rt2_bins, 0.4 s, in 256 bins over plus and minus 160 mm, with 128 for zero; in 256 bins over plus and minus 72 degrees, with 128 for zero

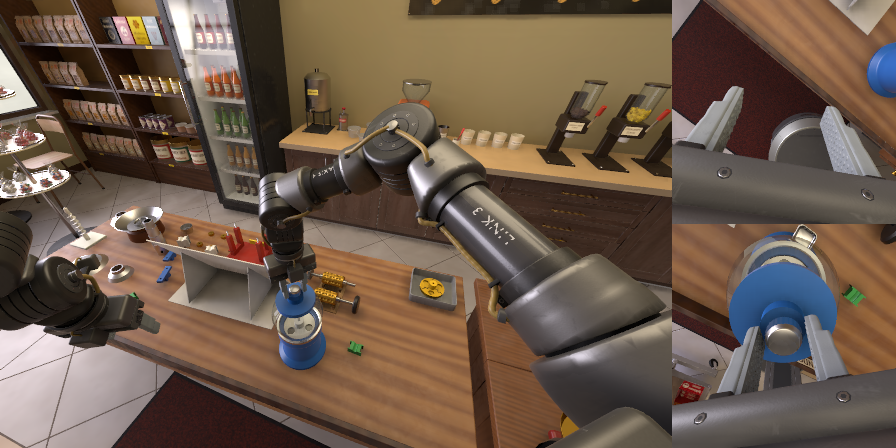R 573 -65 278, 0 0 -100, 14 -99 0, 37. L 525 259 342, 31 -5 -95, -18 -98 0, 70. Base. Camera 132 -27 817, 75 -25 -61, -32 -95 0

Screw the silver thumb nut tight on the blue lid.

0 128 128 128 128 128 209 168 128 128 128 128 128 128 93 128 128 128
